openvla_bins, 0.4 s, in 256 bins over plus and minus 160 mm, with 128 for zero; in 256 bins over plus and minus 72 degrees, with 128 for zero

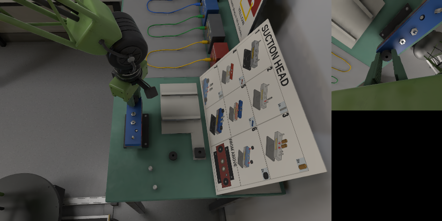R -97 -30 677, -2 48 88, -46 77 -43, 25. Base. Camera 674, 2 -48 -88

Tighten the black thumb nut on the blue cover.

128 128 127 127 150 168 0 128 128 128
